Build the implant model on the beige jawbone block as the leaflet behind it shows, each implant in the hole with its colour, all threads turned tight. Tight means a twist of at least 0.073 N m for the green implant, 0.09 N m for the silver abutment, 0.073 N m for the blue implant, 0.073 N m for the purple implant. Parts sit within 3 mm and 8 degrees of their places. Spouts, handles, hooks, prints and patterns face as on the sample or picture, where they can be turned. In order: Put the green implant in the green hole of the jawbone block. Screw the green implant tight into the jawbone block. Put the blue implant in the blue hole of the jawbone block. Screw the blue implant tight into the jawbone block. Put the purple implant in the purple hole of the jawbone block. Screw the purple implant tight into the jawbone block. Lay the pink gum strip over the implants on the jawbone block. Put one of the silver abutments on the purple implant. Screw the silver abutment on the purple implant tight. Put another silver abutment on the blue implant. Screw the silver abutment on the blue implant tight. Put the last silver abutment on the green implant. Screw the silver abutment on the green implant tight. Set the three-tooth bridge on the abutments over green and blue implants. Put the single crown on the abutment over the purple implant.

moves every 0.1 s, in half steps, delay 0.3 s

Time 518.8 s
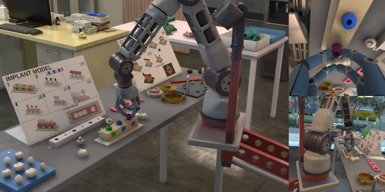C522 R483690675514594531408501538017t519483646i518517646m482505642r482495642e539564678

R507500492500618500500
R503500490500618500500
R501500489500616500500
R500500490500616500500
R497500490500616500500
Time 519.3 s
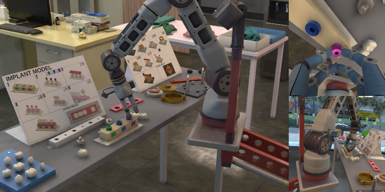C522 R485690673533594504487501599017t519483646i518517646m482505642r482495642e532566683

R495500491500618500500
R495500491498618501500
R492500493498618501500
R491500495500616500500
R492502496500606500500
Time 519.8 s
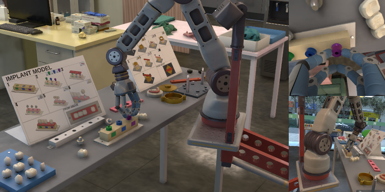C522 R483690669520594473579501561017t519484646i518517646m482505642r482495642e536564690

R493502498500592500500t499517492i501477490m500487493r500513493
R496500498500564500500t500507497i500490496m500494497r500506497
R499498498500534500500t501500500i500501500m500500501r500500501
R499498498500514500500t501500500m500501500r500499500
hold
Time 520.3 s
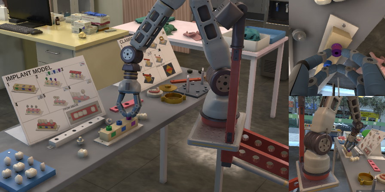C522 R480690669491594468597501475018t519483646i518517646m482505642r482495642e546559692

Rt499500499i500501500m500501499r500499499
Rt499499500i500502500m500502500r500498500
Rt499496499i500505500m500507501r500493501
Rt499495500m500511503r500489503
Ri500503500m500511503r500489503
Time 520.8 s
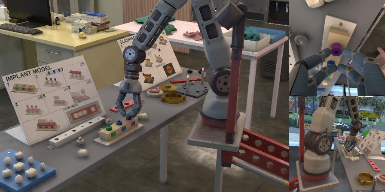C522 R480690669488594469594501465022t519480647i518519646m482508642r482492642e549558691

R500500500500498500500t500499500m500509503r500491503
R504498499504464499500t500501500
R509496498510418500500m500503501r500497501
R512496498513390500500
R513498500514384502500m500502500r500499500
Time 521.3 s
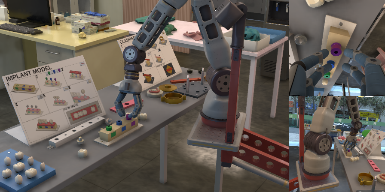C522 R480690668488594469595501468031t518476646i518523646m482520646r482480646e549558691

R512500503514384504500r500499500
R511502507511386507500
R510502510510386510500
R510502513509384511500
R508500514505384509500
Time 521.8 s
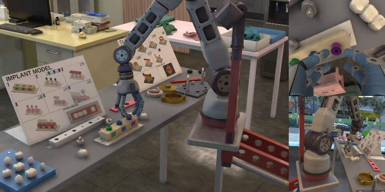C522 R484690669512598482579501561030t518477646i518523646m482523646r482478646e543561689

R504502515501384504500
R498500514500384500500
R496500514502384499500
R493500513500386500500
R492500512500386500500
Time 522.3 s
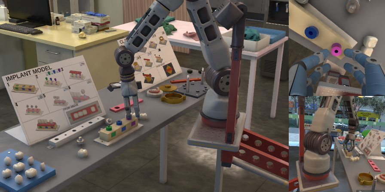C522 R486690673513599502486500599030t518477646i518523646m482523646r482478646e543561685

R486500508500384500500
R485500507500384500500
R485500504500384500500
R486500501500384500500
R485500497502384499500
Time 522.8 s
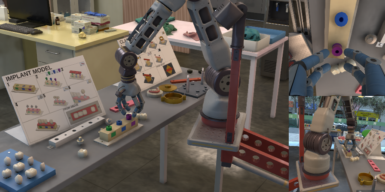C522 R483690676504599513407499538030t518477646i518523646m482523646r482478646e544560684

R485500494502384499500
R490500490499384498500
R491500489499388498500
R493500488500392500500
R494500487500396500500
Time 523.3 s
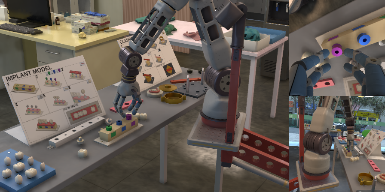C522 R479690675491599511421500439030t518477646i518523646m482523646r482478646e547559684

R497500487500398500500
R500500487500400500500
R503500488500402500500
R504500489500402500500
R507500489499402498500
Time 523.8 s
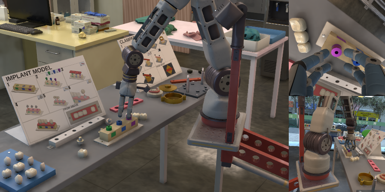C522 R477690672486599500504500400030t518477646i518523646m482523646r482478646e549558686

R510502490499400498500
R511504491500396500500
R511506494500404500500t500502500i500497500m500498500r500503500
R508506497500424500500t500506500i500494500m500494500r500505500
R506506498500450500500t500509500i500496500m500491500
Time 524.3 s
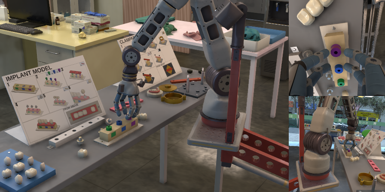C522 R479690669491599489580500440030t518477646i518523646m482523646r482478646e548559687

R502504499500480500500t500504500i500496500m500496500r500505500
R500502500500512500500t500499500i500496500m500496500r500505500
R496502501500542500500t500501499i500499500m500499500r500502500
R494502502500568500500t500509497i500490496m500490496r500509496
R489502506500588500500t500518493i500481491m500480491r500518491
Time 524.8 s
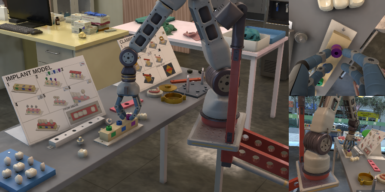C522 R481691668497599487598501482021t518482647i518519647m482516646r482483646e546560687

R491500507500598500500t500523490i500473486m500473486r500525486
R493500511500600500500i500474487m500481490r500519490
R496500511500598500500i500473487
R496500511500596500500r500516492
R499500511500596500500
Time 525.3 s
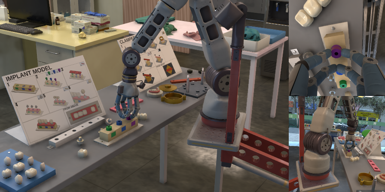C522 R478692669489599491564500423018t518483646i518516645m482505642r482494642e547559687

R500500513500596500500
R503500513500598500500
R506500513500602500500
R507500512502606499500
R512500511502610499500
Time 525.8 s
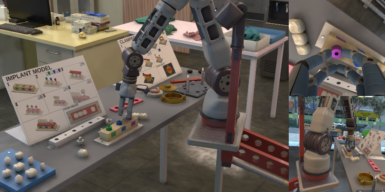C522 R477692673486599502483499401017t518483646i518517646m482505642r482494642e548559686

R513500510501614502500
R515500506501618502500
R517500505500622500500
R517500502500624500500
R516500498500624500500
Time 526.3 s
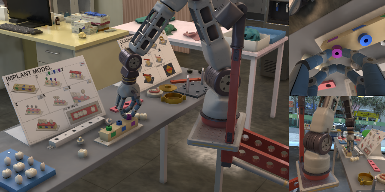C522 R480692676493599513409499459017t518484646i518517646m482505642r482494642e546560684

R515500493500624500500
R514500492500624500500
R511500488500624500500
R509500485500624500500
R506500485500624500500
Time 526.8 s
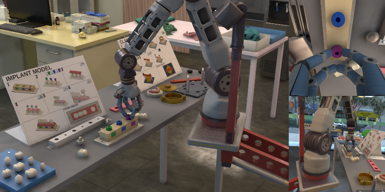C522 R484692675508599511423499564017t518484646i518517646m482505642r482494642e543561684

R503500485500624500500
R499502486500626500500
R496502485500626500500
R493500488500624500500
R490500490500618500500
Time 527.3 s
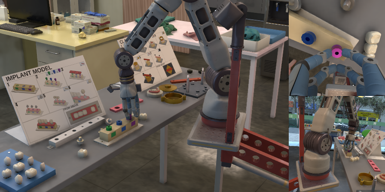C522 R485692671513599497524500597017t519484646i518517646m482505642r482494642e541561685

R491502492500604500500
R493500495500584500500t500513495i500481492m500489495r500511495
R496498498500552500500t500503499i500495499m500497499r500503499
R499498498501526502500t500500499i500501500m500501500r500499500
Rt500500499
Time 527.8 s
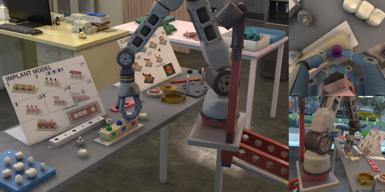C522 R483692668504599487595500530017t519483646i518517646m482505642r482494642e543561687

Ri500501500
Rt500501500i500501500m500501500r500499500
Rt500498500i500504500m500503500r500497500
Rt500497500m500503500r500496500
Rm500503500r500497500
Ri500501500m500505501r500495501
R501498502500486500500i500501500m500509503r500492503
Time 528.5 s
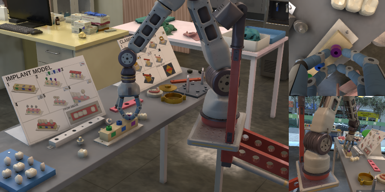C522 R482692668501599487599500513023t519480646i518519646m482507643r482491643e544560687

R507492505499440498500m500510503r500491503
R512488506499398498500m500509503r500493503
R512492508498380501500r500495501
R512496511498376501500m500504501r500497501
R508500514500376500500
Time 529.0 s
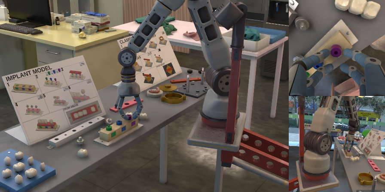C522 R483691668504599487595500530029t519477646i518522646m482516645r482483645e544560687

R504500515500376500500
R501500517500376500500
R498500517500376500500
R497500515502376499500
R493500513500376500500
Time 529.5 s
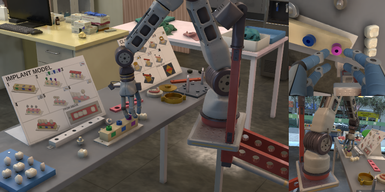C522 R486690671513599497516501599029t519477646i518522646m482522646r482478646e543561686

R489500512499376498500
R486500508500376500500
R484500505500376500500
R483500501500378500500
R483502498500378500500
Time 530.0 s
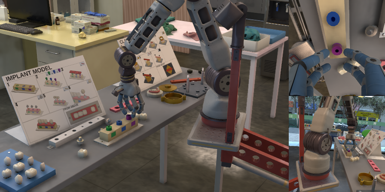C522 R484690676508599511418500558029t519477646i518522646m482522646r482478646e544561684

R486500496500378500500
R488500492499380498500
R490500490499386498500
R491500489498392501500
R493500488498398501500
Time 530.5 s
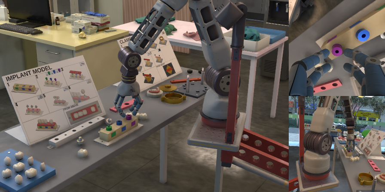C522 R480690676493599512412500453029t519477646i518522646m482523646r482478646e547559684

R497500487500400500500
R500500487500400500500
R503500488500400500500
R506500488499400498500
R506500488499400498500
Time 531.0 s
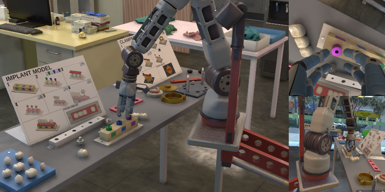C522 R477690673486599501489500401029t519477646i518522646m482523646r482478646e549559686

R507502489498398501500
R511504491498396501500
R512504493500400500500t500502500i500498500m500498500r500502500
R509506495500418500500t500505500i500496500m500496500r500505500
R506506498500444500500t500504500
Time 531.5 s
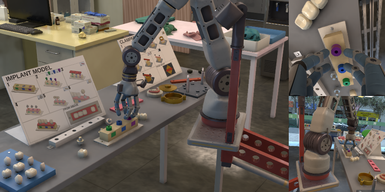C522 R478690669490599490571500430029t519477646i518522646m482523646r482478646e548559687

Rt500501500i500496500m500496500r500505500
R500502500500504500500t500498500i500496500m500496500r500505500
R496502501500536500500i500496500m500496500
R493502501500562500500t500501500i500499500r500501500
R491500505500584500500t500510497i500489496m500489496r500511496
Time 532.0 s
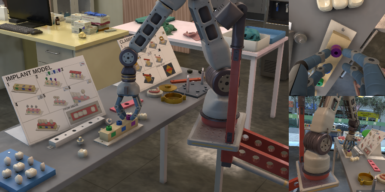C522 R481691668498599486599500483023t519480646i518519646m482519646r482482646e546560687

R488500507500596500500t500517494i500479490m500480490r500521490
R490500510500600500500t500521491i500472486m500475486r500526486
R493500511502598499500t500519492m500482490r500518490
R494500512502596499500t500520492i500471486m500482492r500518491
R497500512500596500500m500483492
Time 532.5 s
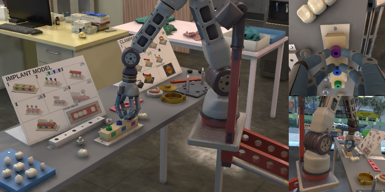C522 R479692669491599489573500432019t519482646i518516646m482508643r482494643e547559687

R500500513501596502500t500519492
R503500513503598500500r500518490
R503500513502598499500
R506500513500600500500
R510500513500606500500
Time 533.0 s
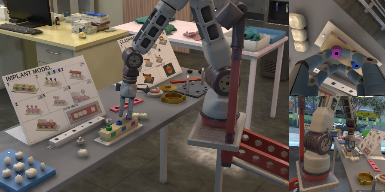C522 R477692672486599500495499400017t519483646i518516646m482506643r482495643e548559686

R512500511500612500500
R515500509502618499500
R516500508502622499500
R518500503502624499500
R518500501500624500500
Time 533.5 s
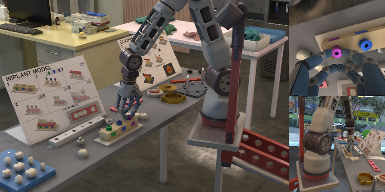C522 R479692675492599511417499444017t519483646i518517646m482506643r482495643e546560684

R518500496500626500500
R517500492499626498500
R514500489499626498500
R512500486499624498500
R509500485500624497500
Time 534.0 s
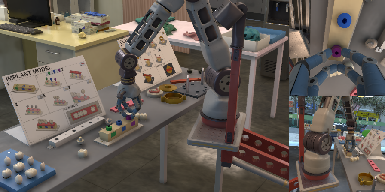C522 R483692676506599512413499549017t519483646i518516646m482506643r482495643e543561684

R505500483500626497500
R500500484500626500500
R498500484500624500500
R494500487500624500500
R492500486500624500500
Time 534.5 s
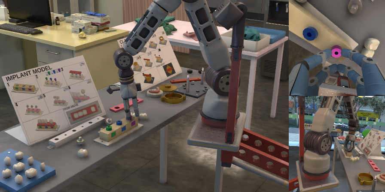C522 R485692672514599499506500600017t519483646i518516646m482506643r482495643e541562685

R491500489500612500500
R492500493500592500500t500516494i500476489m500486493r500514492
R495500497500560500500t500506498i500490497m500494498r500506498
R496498498499532498500t500500499i500501500m500500501r500500501
R499498498499514498500t500500499m500501500r500499500
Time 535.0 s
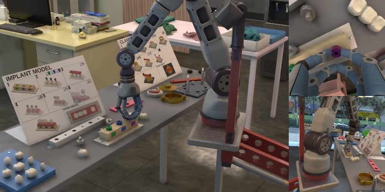C522 R483692669506599488591500542017t519482646i518516646m482506643r482495643e543561687

Rt500500499i500501499
Ri500501500m500501499r500500499
Rt500499500i500503500m500502500r500498500
Rt500495500i500505500m500508501r500492501
Rt500495500m500511502r500487502
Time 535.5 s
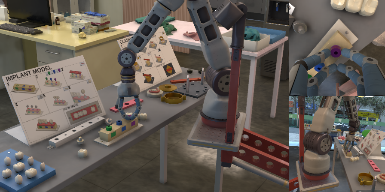C522 R482692668502599486599500513022t519479646i518518646m482508643r482493644e544560687

Ri500503500m500511502r500487502
R500500500500494500500t499500500m500508502r500491502
R504494502498456501500t500502500r500495501
R511488504498410501500t500503500m500503501r500497501
R513490507500382500500
R510496510500376500500
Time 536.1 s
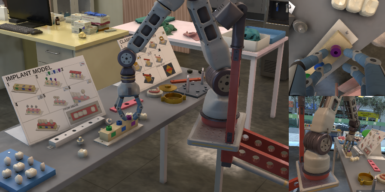C522 R482692668503599486598500517031t519475646i518522646m482520646r482480646e544560687

R508500514500376500500
R507500515498378501500
R502500516500378500500
R498500514500378500500
R496502514500376500500
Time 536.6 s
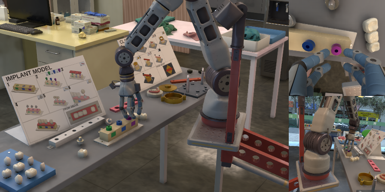C522 R485690671513599495534500594029t519478646i518522646m482522646r482478647e543561686

R493502513500376500500
R490500513500376500500
R487500510500378500500
R485500507500378500500
R484500502500376500500
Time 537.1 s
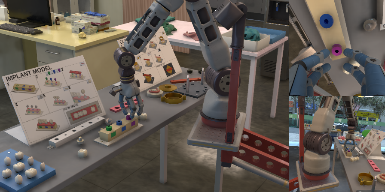C522 R484691675509599510431500572029t519478646i518522646m482522646r482478647e543561684

R484500500500376500500
R485504497500380500500i500499500m500499500r500501500
R488506494500402500500t500504500i500496500m500495500r500505500
R492508496500432500500
R496506498500466500500t500504500i500496500m500495500r500505500
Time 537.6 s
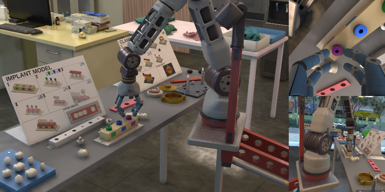C522 R480691676495599513405499470029t519478646i518522646m482522646r482478647e546560684

R500502500500496500500t500504500i500496500m500495500r500505500
R504500502500528500500t500501500i500501500m500495500r500505500
R505500503500556500500t500506498i500490497m500491497r500509497
R508502504500582500500t500513494i500479491m500482491r500518491
R512502503500600500500t500519491i500471486m500475486r500525486
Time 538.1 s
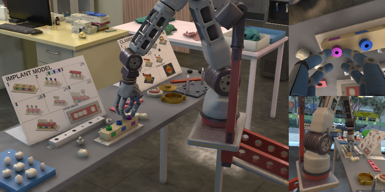C522 R479692675491599511423499436021t519482647i518519647m482516647r482484647e546560684

R514500502500610500500t500519491i500473487m500481489r500519489
R516500500500612500500t500520491i500472487m500483491r500518491
R515502496500614500500t500517493i500476489m500486493r500514493
R515504493500614500500t500512496i500483494m500492497r500509497
R513506490500614497500t500506498i500487495m500494498r500506498
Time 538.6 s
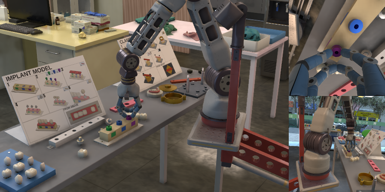C522 R482692676501599513401499513016t519484645i518515645m482505642r482495642e544560684

R511506488500612497500t500507498i500486495m500493497r500508497
R509508485502612499500t500507497i500484494m500491496r500509496
R506508485500612500500t500508497i500483493m500489495r500510495
R503508485500614500500t500509496i500482492m500488494r500511494
R500508484499614498500t500510495i500480491r500513493
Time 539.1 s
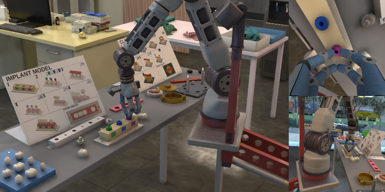C522 R485691674512599505459500591009t519489644i518514645m482506643r482494643e542561684

R498508484500612497500t500511495i500479490m500486493
R494508487500610497500m500485492r500515492
R494508489499588498500t500513494i500477489m500484492r500516491
R497508492499560498500i500476488m500483491r500517491
R499508496499532498500
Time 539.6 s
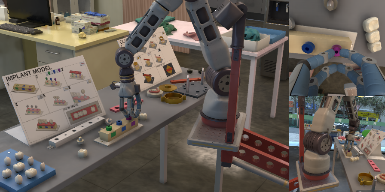C522 R485692670511599493555500583009t519489644i518513645m482506643r482495643e542561686

hold
hold
R500506497t501514493r500517490
Rt501509496i500482492m500490495r500511494
Rt501499500i500496499m500504501r500496501
